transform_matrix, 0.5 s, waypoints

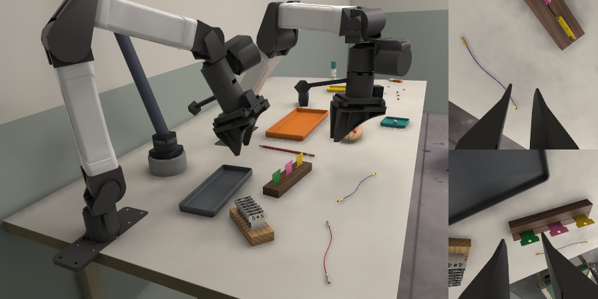R 231 -25 103, 37 17 -91, 8 97 22, 40. L 416 94 108, -3 -7 -100, -48 88 -5, 26. Camera 589 -733 409, -46 81 -37, 88 47 -7
right matrix: -0.924 0.082 0.375 0.231 0.156 0.973 0.172 -0.025 -0.350 0.217 -0.911 0.103; gripper: 0.040
left matrix: -0.877 -0.480 -0.029 0.416 -0.477 0.876 -0.072 0.094 0.060 -0.050 -0.997 0.108; gripper: 0.026

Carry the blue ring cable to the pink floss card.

right matrix: -0.679 0.141 0.720 0.247 0.435 0.868 0.240 0.017 -0.591 0.477 -0.651 0.062
left matrix: -0.555 -0.832 -0.014 0.463 -0.829 0.555 -0.075 0.027 0.070 -0.030 -0.997 0.055
